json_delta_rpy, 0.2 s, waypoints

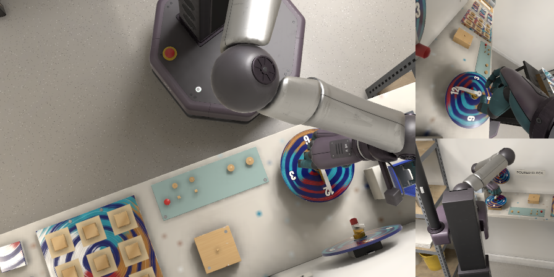R 477 -162 97, 0 0 -100, -54 -84 0, 10, tips 17 29 107, 18 65 108, 7 44 74, -10 40 66, -22 39 60. Base. Camera 411 -420 1320, -10 8 -99, 61 79 1

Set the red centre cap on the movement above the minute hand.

{"arm": {"position": {"x": 0.2, "y": 0.3, "z": 3.1}, "thumb": {"thumb_x": 0.0, "thumb_y": -0.2, "thumb_z": 0.0}, "index": {"index_x": 0.0, "index_y": -0.3, "index_z": 0.0}, "middle": {"middle_x": 0.0, "middle_y": 0.1, "middle_z": 0.2}, "ring": {"ring_x": 0.0, "ring_y": -0.2, "ring_z": -0.3}, "little": {"little_x": 0.3, "little_y": 0.0, "little_z": -0.4}}}
